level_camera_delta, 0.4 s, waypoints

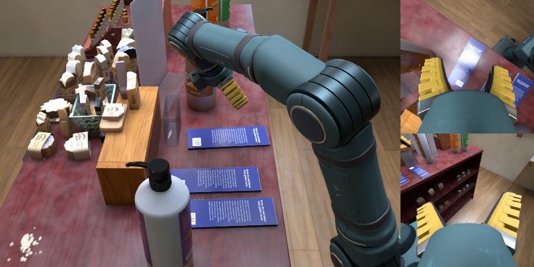R 640 455 676, -58 35 74, 73 -19 66, 87. L 59 540 769, 43 85 29, 42 10 -90, 72. Camera 700, -1 66 75, 100 2 0

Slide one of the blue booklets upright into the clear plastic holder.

R500500500 L508590508480531545499
